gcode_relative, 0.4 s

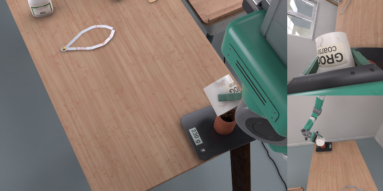R 234 -127 168, 47 83 -30, 31 -48 -82, 91. Camera -204 362 1352, 41 -20 -89, -44 -90 0

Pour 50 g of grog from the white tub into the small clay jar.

G91 G1 X-0.8 Y-0.3 Z0.8 A0.1 B-0.4 C0.0 S85.9
